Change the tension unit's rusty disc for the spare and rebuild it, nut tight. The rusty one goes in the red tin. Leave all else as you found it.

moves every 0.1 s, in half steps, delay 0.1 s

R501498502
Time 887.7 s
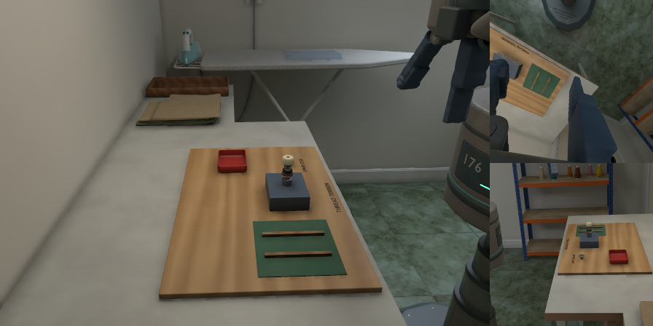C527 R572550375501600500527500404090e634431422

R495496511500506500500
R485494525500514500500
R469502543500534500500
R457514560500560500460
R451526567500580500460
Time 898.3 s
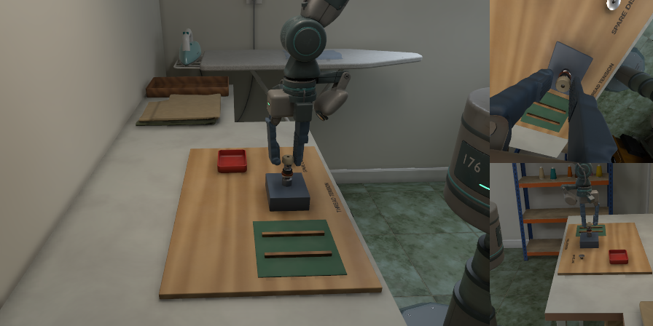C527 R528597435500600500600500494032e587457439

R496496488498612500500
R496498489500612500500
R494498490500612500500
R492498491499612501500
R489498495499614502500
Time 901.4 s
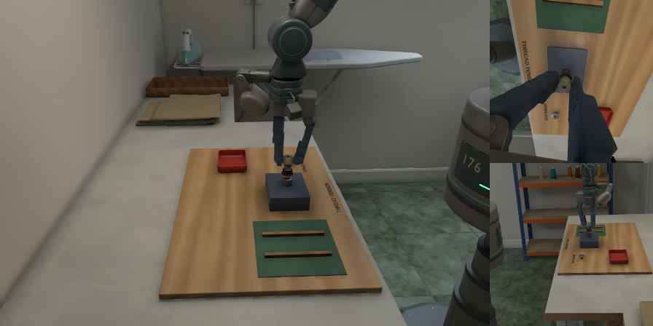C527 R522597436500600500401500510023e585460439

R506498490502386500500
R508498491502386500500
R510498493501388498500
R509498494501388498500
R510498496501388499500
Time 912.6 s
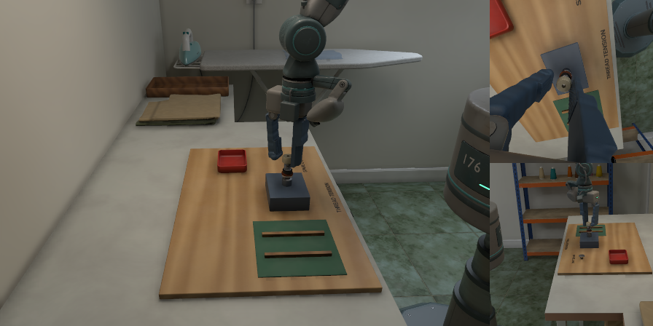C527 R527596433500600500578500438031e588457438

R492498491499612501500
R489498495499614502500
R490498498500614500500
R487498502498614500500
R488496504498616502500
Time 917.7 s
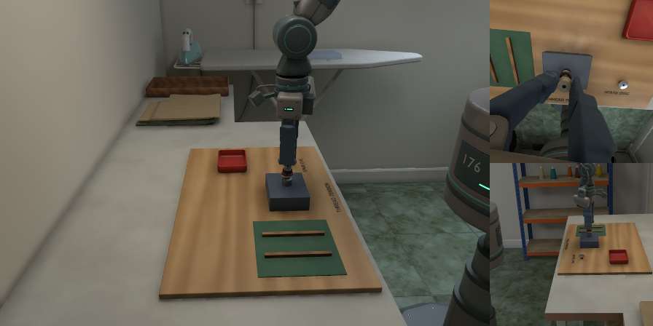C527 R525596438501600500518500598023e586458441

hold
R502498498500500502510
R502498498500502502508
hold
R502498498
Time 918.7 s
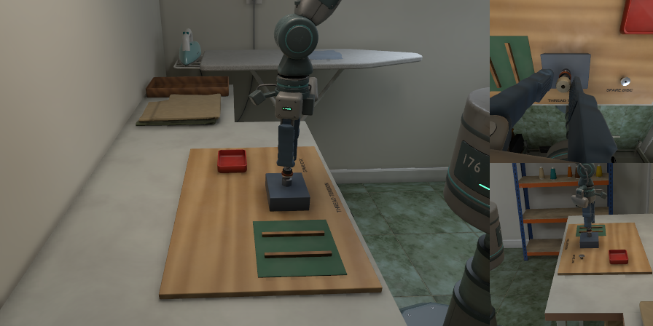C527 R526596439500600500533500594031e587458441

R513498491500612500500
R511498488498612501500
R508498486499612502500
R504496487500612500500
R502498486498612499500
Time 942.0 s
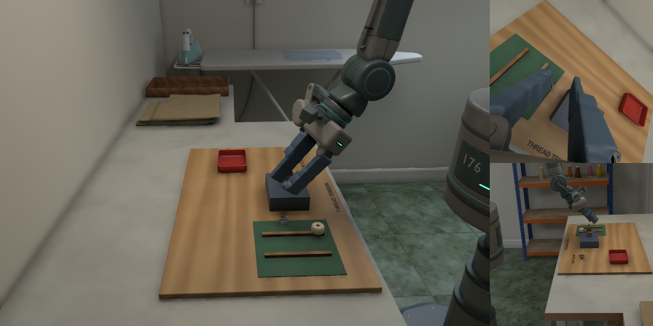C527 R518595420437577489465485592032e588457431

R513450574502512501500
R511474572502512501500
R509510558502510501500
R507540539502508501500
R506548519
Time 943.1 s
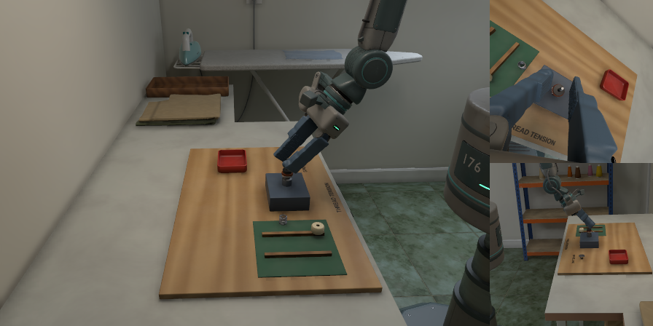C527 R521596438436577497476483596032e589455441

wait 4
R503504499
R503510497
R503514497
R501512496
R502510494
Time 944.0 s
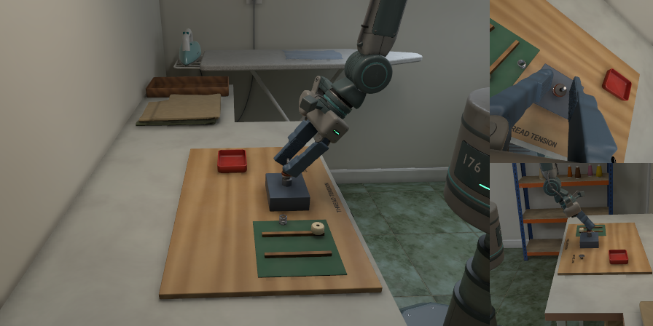C527 R521599438436577497476483596032e588457441

R504510495500498500500
hold
R503500499
hold
R503496499500500500484
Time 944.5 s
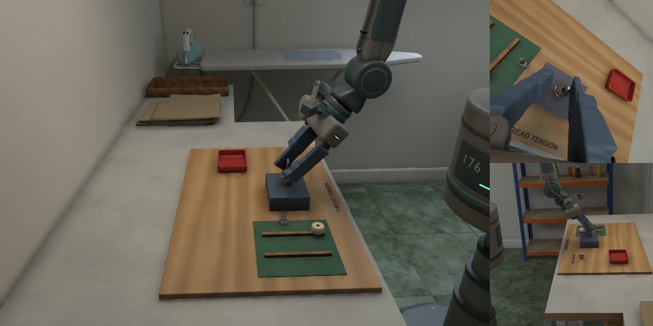C527 R521601437436577497475483595032e586459440

hold
hold
hold
hold
hold
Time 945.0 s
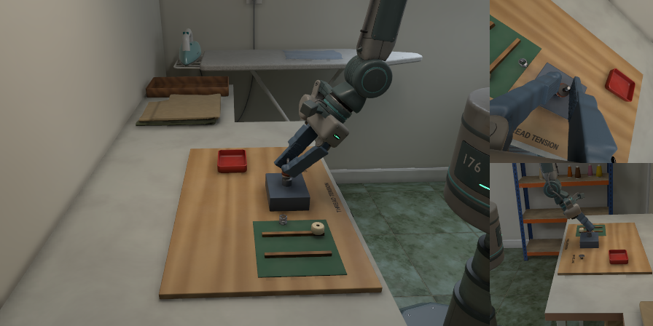C527 R521600437436577496475483595019e586458440

R503498499500500500497
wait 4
R503500499
hold
hold
R503492499
R503482499
R503474499
R503472499
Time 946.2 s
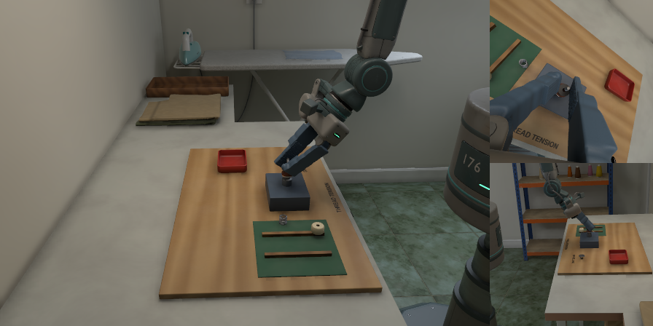C527 R521599437436577496475484595018e587457440

R503472499
R503472499
R503472499
R501470498
R500470487500498500500
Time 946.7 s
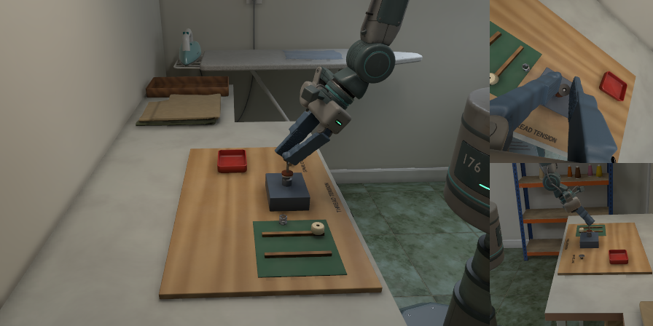C527 R521592437436577496475484595018e592452441

R497476473500496500500
R492496450500490500500
R490518430500486500500
R487536418500484500500
R489548415500484500500
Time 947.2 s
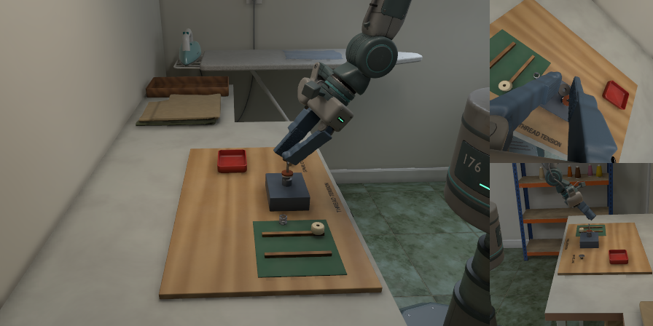C527 R519590427437577492469484593018e594451436

R489556418499484502500
R489560423499486502500
R491560432499488502500
R493556443500490500500
R496546463498492499500
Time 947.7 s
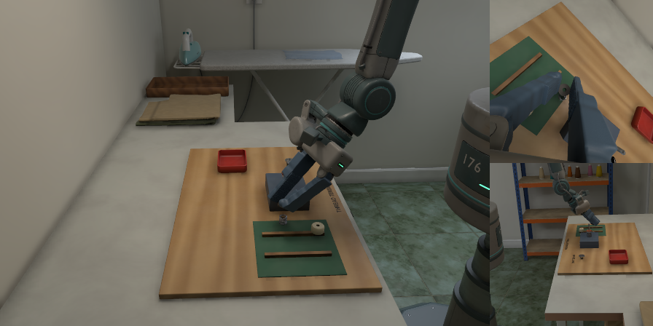C527 R515605407438577485457483589018e584465424

R498532480
R501516494499498502500
hold
hold
hold
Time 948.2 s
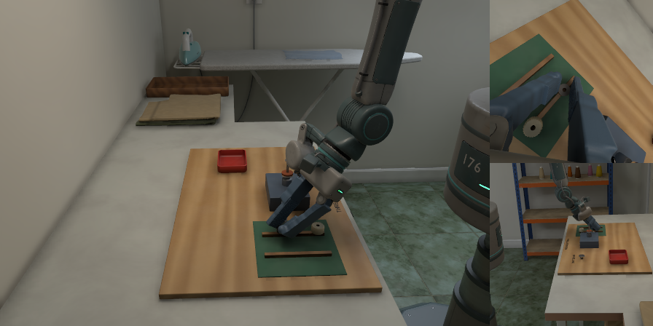C527 R515613401439577482454483587018e580472420

hold
hold
hold
R499496502
hold
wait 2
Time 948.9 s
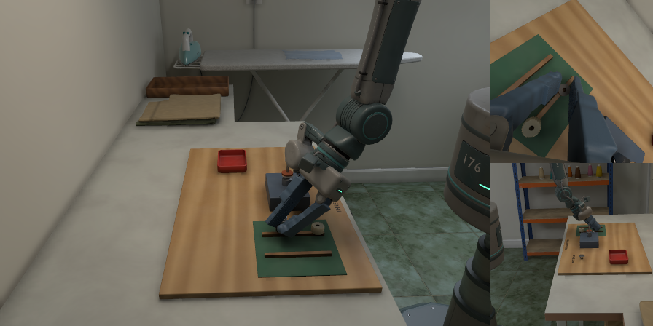C527 R514613401439577482454483587018e580472420

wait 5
R503502499
R504508500500500500507
hold
hold
R503498499
hold
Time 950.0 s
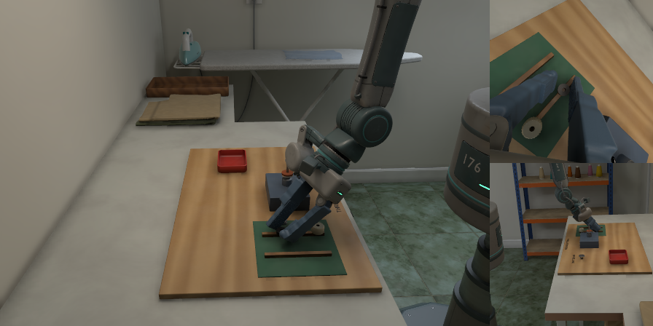C527 R515615401439577482454483587025e579473420

hold
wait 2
R501486503
R500470507
R503452518500502500500
R506440532500506500510
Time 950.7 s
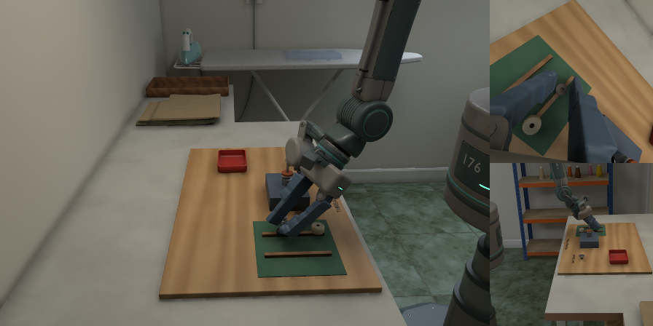C527 R515609403439577483454483587025e582468421

R509428546498510499500
R509420557498512499500
R512420567500512500500
R513426573499514502500
R513434579499516502500
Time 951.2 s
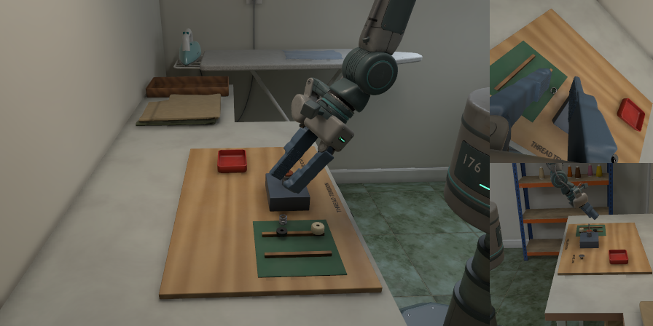C527 R517592416437577487462484591035e591455430

R513446582500518500500
R514474581500518500500
R513506573500516500500
R508542552500512500500
R506564532500508500500
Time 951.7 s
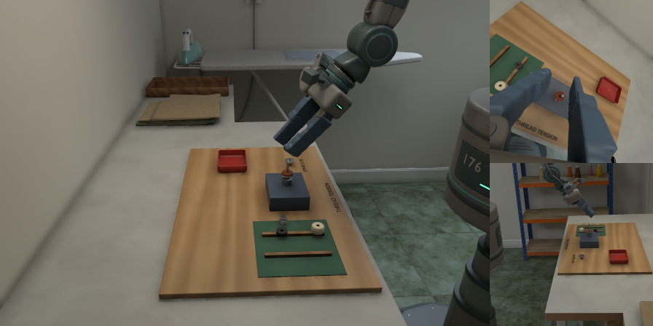C527 R520586436436577496476485596035e598447440

R504560514
R505540506
R504516501
hold
R502498499
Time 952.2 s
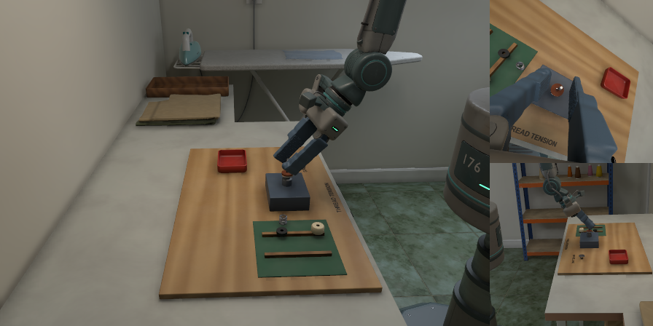C527 R521597439436577497478485597035e588456442

hold
hold
hold
hold
R502496499
hold
R502498499
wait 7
R502504499
R503510497
R504512495
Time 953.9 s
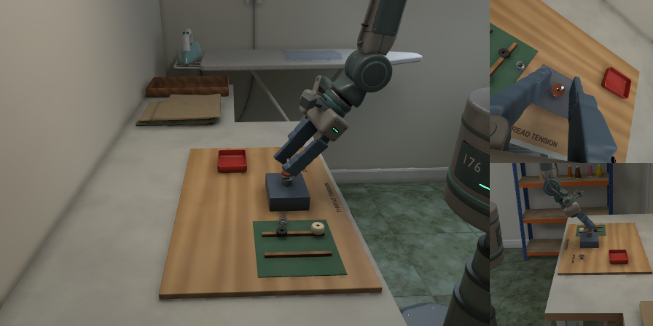C527 R521599439436577497478485597035e587457441

R504512495
R504512495
R502510494
R501504496
hold
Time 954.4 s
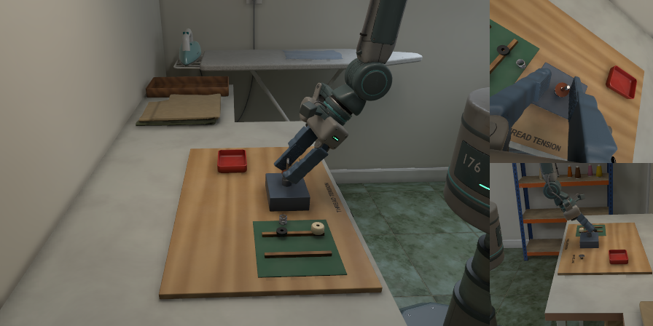C527 R521602438436577497478485597035e585460440

R504498499500498500500
R504498499500498500485
hold
hold
hold
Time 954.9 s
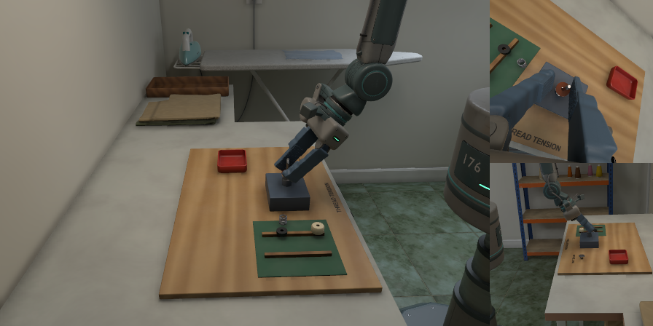C527 R521602438436577497478485596022e585460440

hold
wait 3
R502488501
R502478501
R503472499
R503470499
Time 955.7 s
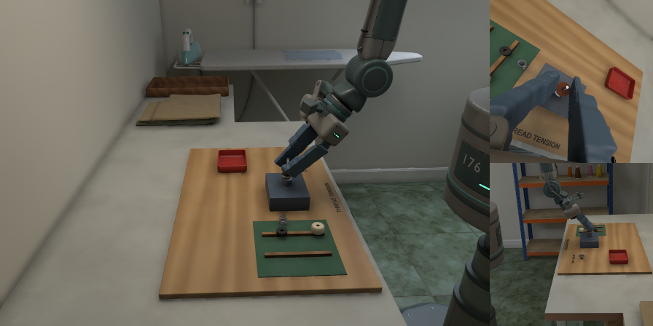C527 R521599438436577497478485596022e587458441

R501470498
R502468501
R502470501
R501468503
R494468513500504500500
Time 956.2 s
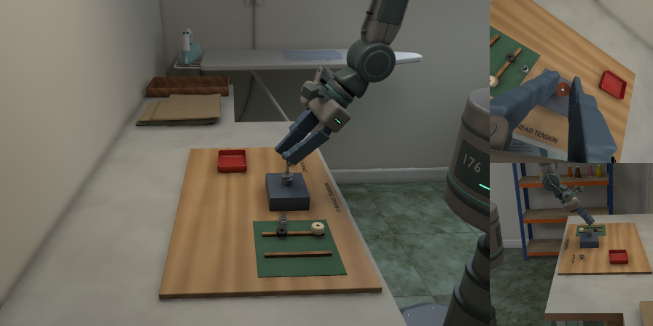C527 R521592438436577497477485596022e592452441

R483470528500506500500
R467484553500510500500
R454498572499514502500
R447510583499516502500
R445518584501516502500
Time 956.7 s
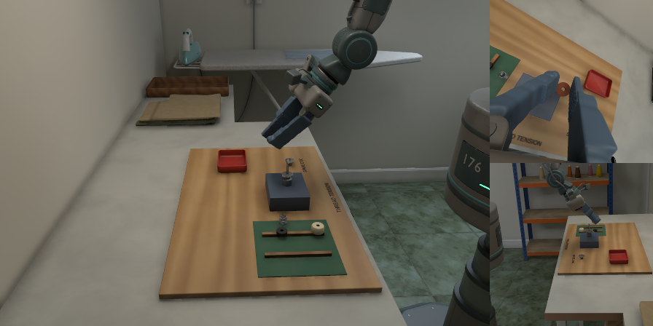C527 R513588450436576502486486598022e594451446

R446524583502516502500
R449530582502514502500
R450534581501514504500
R452536579501512504500
R455540572500512502500
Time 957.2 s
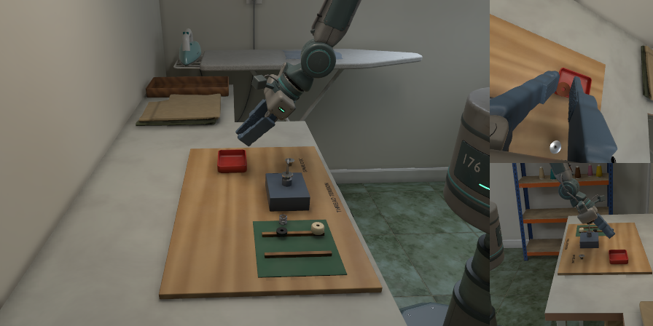C527 R498597472435575511499485599022e584462457

R461540561500510502500
R473534543
R487526523502504502500
R496512508
hold
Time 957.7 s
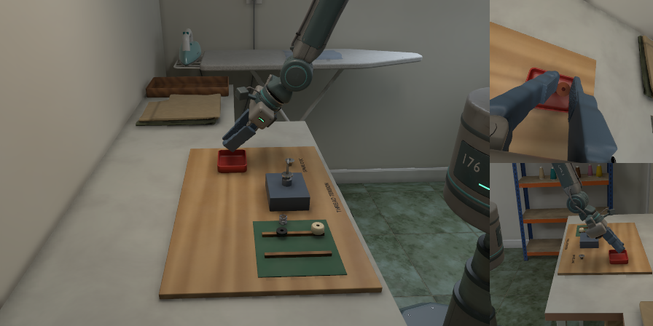C527 R490607484435575515505485599022e577474464

R502496498
hold
R504500498
R506510496
R508520494
R508526494
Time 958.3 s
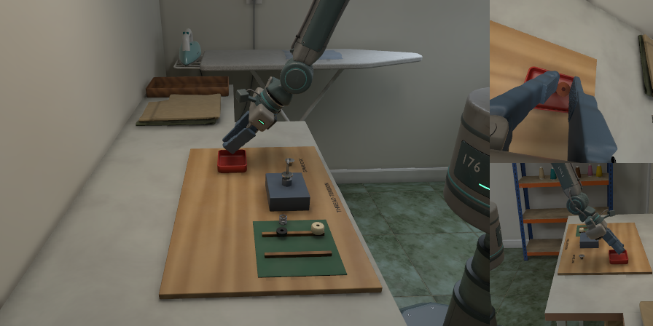C527 R491608484435575515505485599022e576475464

R506526496500500500506
R504514498
hold
hold
R502498498
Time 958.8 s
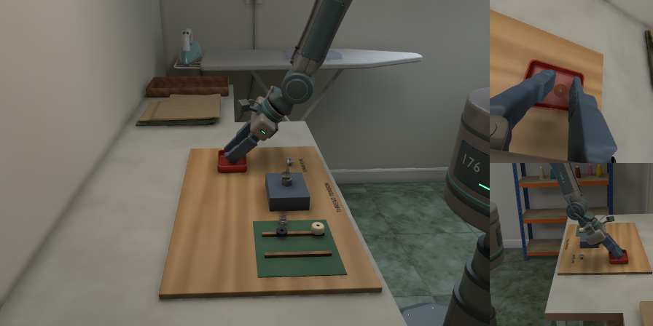C527 R492613483435575515505485599028e574479464

hold
hold
hold
R504484502
R508472502
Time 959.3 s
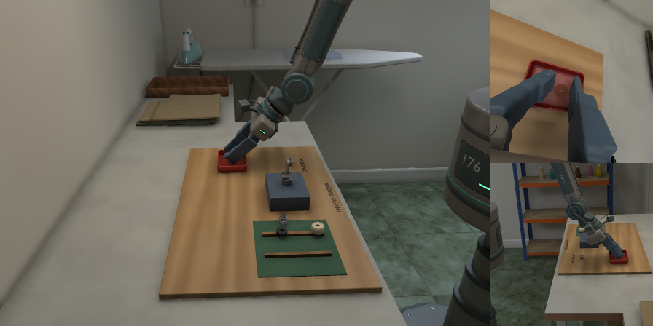C527 R492612484435575515505485599028e575478464

R524460501
R544456495502498498508
R570464492502498496500
R590476489504498494500
R600492490504498494500
